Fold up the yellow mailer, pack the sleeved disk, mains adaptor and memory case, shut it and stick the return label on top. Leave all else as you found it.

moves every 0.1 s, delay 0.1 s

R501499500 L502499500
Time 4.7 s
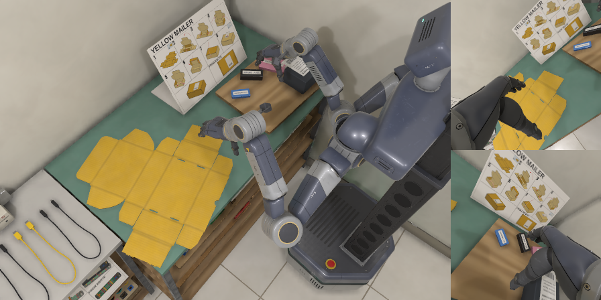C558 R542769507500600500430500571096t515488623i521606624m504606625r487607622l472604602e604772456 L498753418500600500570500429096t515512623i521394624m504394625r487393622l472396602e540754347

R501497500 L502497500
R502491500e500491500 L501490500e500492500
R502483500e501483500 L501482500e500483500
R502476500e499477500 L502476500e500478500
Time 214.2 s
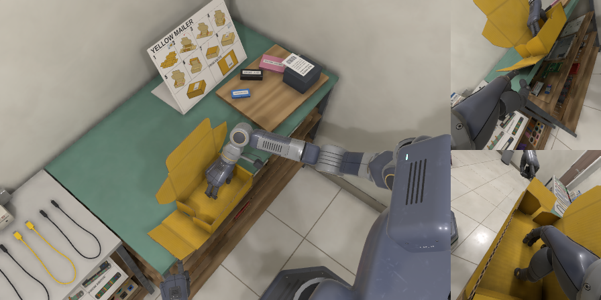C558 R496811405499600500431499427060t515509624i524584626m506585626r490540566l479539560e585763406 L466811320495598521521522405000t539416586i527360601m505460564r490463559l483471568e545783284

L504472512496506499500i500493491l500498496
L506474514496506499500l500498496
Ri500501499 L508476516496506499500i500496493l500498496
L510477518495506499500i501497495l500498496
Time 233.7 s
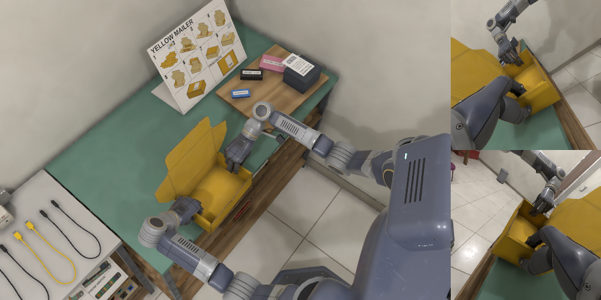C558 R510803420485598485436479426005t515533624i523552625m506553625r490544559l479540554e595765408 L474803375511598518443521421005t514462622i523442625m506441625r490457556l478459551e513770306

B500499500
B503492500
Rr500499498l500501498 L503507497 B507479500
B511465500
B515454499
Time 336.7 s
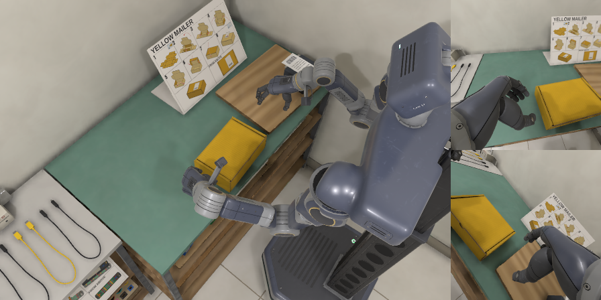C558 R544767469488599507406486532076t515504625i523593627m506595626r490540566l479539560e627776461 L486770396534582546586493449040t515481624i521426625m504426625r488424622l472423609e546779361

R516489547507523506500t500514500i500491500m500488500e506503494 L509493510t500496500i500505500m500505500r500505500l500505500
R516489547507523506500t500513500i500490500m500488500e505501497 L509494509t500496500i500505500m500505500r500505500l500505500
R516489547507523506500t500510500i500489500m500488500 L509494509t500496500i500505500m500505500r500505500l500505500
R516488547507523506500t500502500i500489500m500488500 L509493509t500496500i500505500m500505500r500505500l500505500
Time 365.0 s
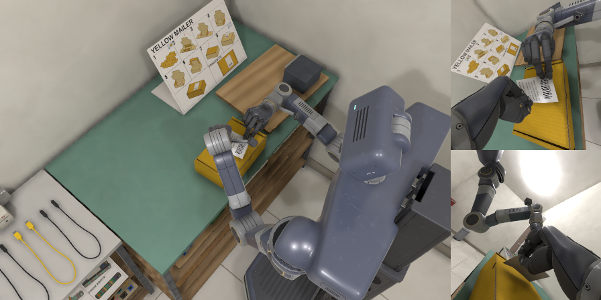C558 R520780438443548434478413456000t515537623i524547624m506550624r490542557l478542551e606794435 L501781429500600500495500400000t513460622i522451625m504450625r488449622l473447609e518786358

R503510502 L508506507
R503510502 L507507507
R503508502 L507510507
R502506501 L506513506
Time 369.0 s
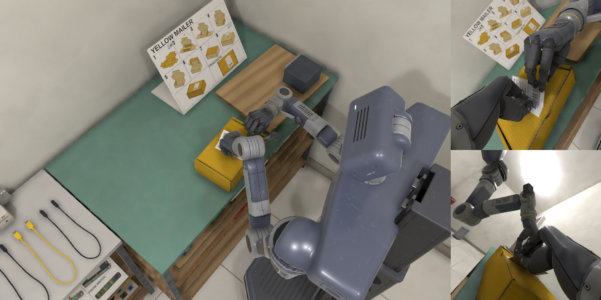C558 R522787440442548434478413456000t515537623i523547625m506549624r490543556l478542551e606794434 L510792431499600501542501409000t513459623i522453625m505451624r488449622l473447609e529793350

Rt502506498i498495498
Rt501502500i499498500m500499500 Lt503489497i499503498
Rt500499500i500501500m500501500
Rt500498500i501503500m500502500
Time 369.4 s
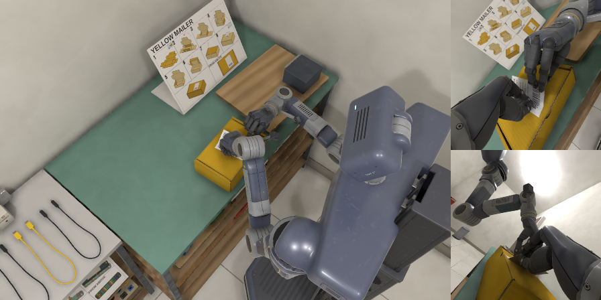C558 R522787440442548434478413456000t516536623i523548625m506550624r490543556l478542551e606794434 L510792431499600501542501409000t513458623i522453625m505451625r488449622l473447609e529793350

Rt500497500i501505500m500504500
Rt500496500i500504499m500505500 Lt503490497
Rt500491501i501515501m500512501r500498503l500499504
Rt500489501i501514501r500497504l500499503
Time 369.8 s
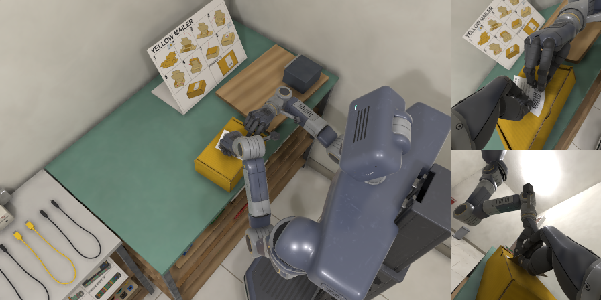C558 R522787440442548434478413456005t515532623i523551624m506554624r490543556l478542551e606794434 L510792431499600501542501409000t513458624i521453625m505451625r488449622l473447609e529793350

Rt500490501m500508501r500499505l501498506 Lt503491497i499503499
Rt500493500i500504500r500499503l500499503
Rl500500503
Rr500500502l500500502 Lt503490497
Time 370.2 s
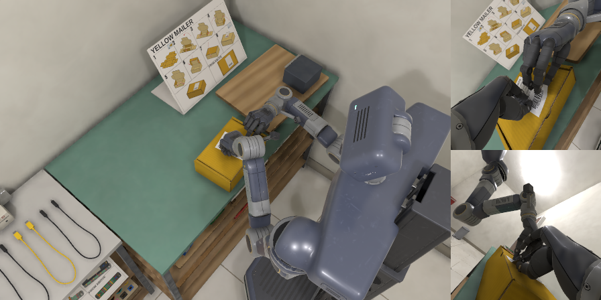C558 R522787440442548434478413456028t515521624i524564625m506564625r490541562l478540556e606794434 L511792431499600501542501409000t513458624i521451625m505451625r488449622l473447609e529793350

R500500500r500500502 Li499505498
Rt499501500r500500502
R501500500t499502500r500500502l501500501
R503500503r500500502
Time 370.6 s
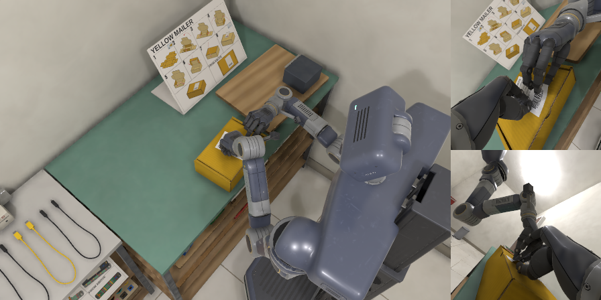C558 R522787440442548434478413456028t515521624i524564625m506564625r490540564l478540558e606794434 L511792431499600501542501409000t513458624i521451625m505451625r488449622l473447609e529793350

R506500506t500502500r500500502
R508500508t500503500e504498505
R509499510l500499501e505497506
R510499511
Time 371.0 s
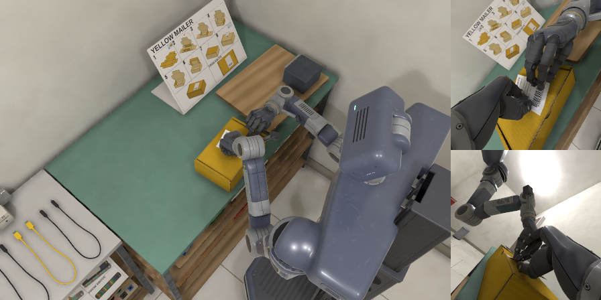C558 R524788442443548434478413456026t514524624i524564625m506564625r490540566l479540559e607794435 L511792431500600501542501409000t513458624i521451625m505451625r488449622l473447609e529793350

R510499511t501502500 Lt503491497i500504498
L500504498
hold
Lt503493498i500503499m500501499
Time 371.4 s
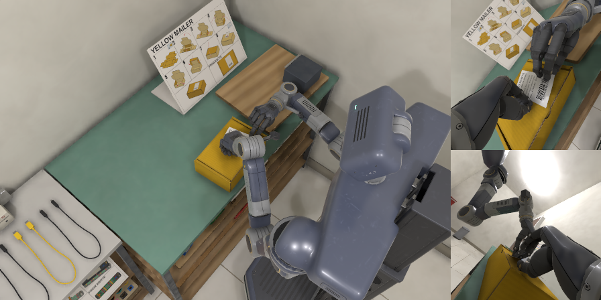C558 R527788446442548434478413456024t515526624i524564625m506564625r490540566l479539560e608793437 L511792431499600501542501409000t513458624i521452625m505451625r488449622l473447609e529793350

hold
Rt500499500
hold
hold
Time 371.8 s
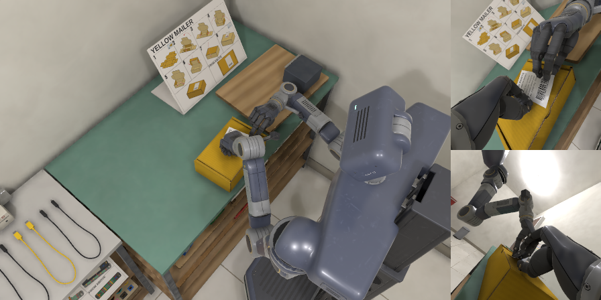C558 R527788446442548434478413456024t515526624i524564625m506564625r490540566l479539560e608793437 L511792431500600501542501409000t513457624i522451625m505450625r488449622l473447609e529793350

R500500499
hold
hold
L499499499500496499500
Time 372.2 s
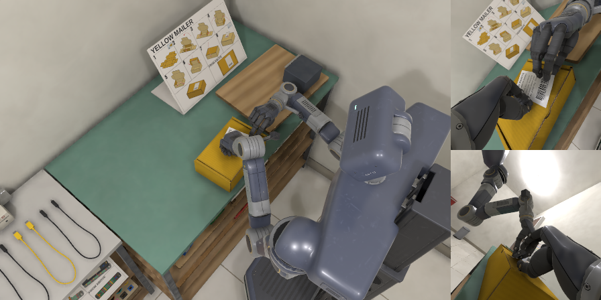C558 R527788446442548434478413456024t515525624i524564625m506564625r490540566l479539560e608793437 L511792431500600501542501409000t513457624i522451625m505450625r488449622l473447609e529793350

Rt500499500 L499493500500493499500
L499488501500493500500
R500499498 L500486501500493501500
R499499497500502501500 L499487500500492500500
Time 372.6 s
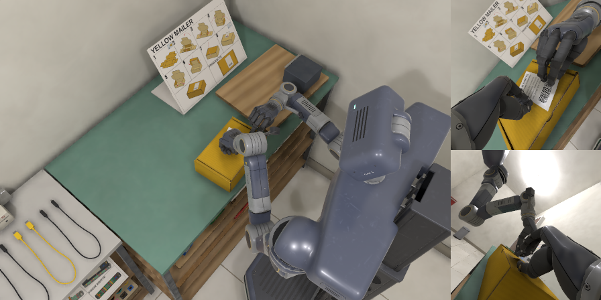C558 R527788446442548434478413456025t515524624i524564625m506564625r490540566l479539560e608793437 L510789432500600500550500414000t513458624i522451625m505450625r488449622l473447609e529792353

R497499495500504501500 L499488500500493500500
R496499494500504500500 L500492500500496500500
R496499494500503500500
R497500494500503500500 Lt502496499i499502499
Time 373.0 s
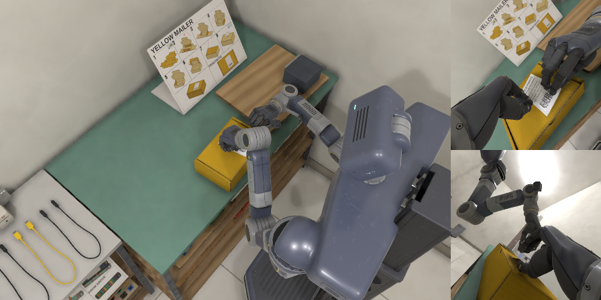C558 R525787444439548437476413457025t515524624i524564625m506564625r490540566l479539560e608794434 L510785432500600500558500418000t513458624i522451625m505450625r488449622l473447609e529790357

R497500494500504500500 Lt502499500i499500500m500501500
R497499494500504500500 L500500498t502499499
R497499494501504500500 Li500499500
R496500494501504500500t500501500 Lt502498499i500501499
